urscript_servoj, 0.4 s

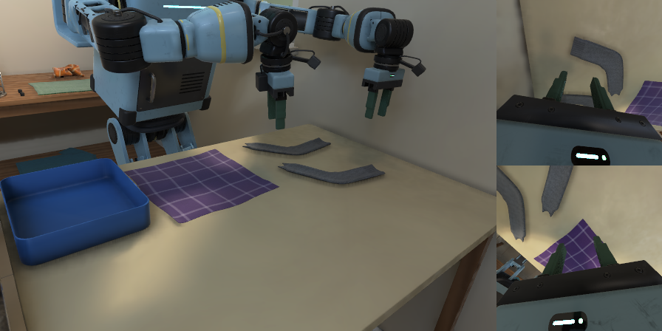R joints 100 16 -79 86 84 -90 10, 502 -14 988, -1 14 -99, 85 -52 -8, 52. L joints 103 35 -84 66 85 -92 20, 606 289 977, -1 0 -100, -18 -98 0, 45. Torso joints 467. Base. Camera 1031 -649 1246, -63 65 -42, 70 71 5
servoj([1.7373, 0.2833, -1.3840, 1.5082, 1.4663, -1.5742, 0.1815]) # right
rq_move(133) # right
servoj([1.8018, 0.6182, -1.4590, 1.1588, 1.4847, -1.5997, 0.3513]) # left
rq_move(150) # left
set_torso([0.467])
set_base([0.000, 0.000, 0.0000])

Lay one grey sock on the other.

servoj([1.6211, 0.1013, -1.4639, 1.3873, 1.3947, -1.4147, -0.3174]) # right
rq_move(173) # right
servoj([1.6762, 0.5004, -1.4878, 0.8923, 1.4383, -1.4308, 0.1183]) # left
rq_move(171) # left
